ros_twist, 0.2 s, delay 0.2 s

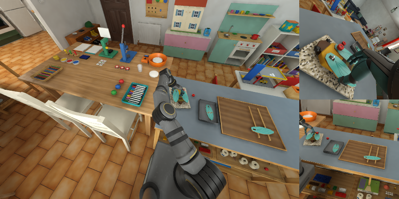R 561 141 64, -5 -5 -100, 16 -99 5, 51, tips 12 7 105, 17 71 105, 4 70 106. Base. Camera 10 183 671, 57 19 -80, 32 -95 0

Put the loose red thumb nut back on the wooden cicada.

twist: {linear: {x: 0.042, y: -0.073, z: -0.007}, angular: {x: 0.03, y: 0.02, z: 0.63}}
gripper: {position: 0.037}
thumb: {thumb_x: 0.000, thumb_y: 0.005, thumb_z: 0.000}
index: {index_x: 0.000, index_y: -0.015, index_z: 0.000}
middle: {middle_x: 0.000, middle_y: -0.005, middle_z: 0.000}
cmd_vel: {linear: {x: 0.000, y: 0.000}, angular: {z: 0.00}}
